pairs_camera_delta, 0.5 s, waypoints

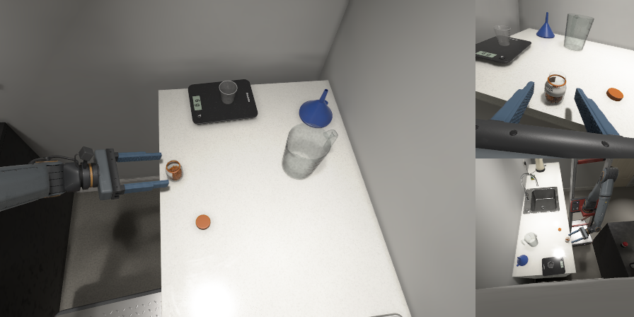R -220 32 900, 85 -6 52, 33 84 -44, 80. Camera 868, 6 -48 -87

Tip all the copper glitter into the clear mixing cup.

position x=+36 y=+2 z=+28 rotation rx=+1.9 ry=+4.0 rz=-2.1
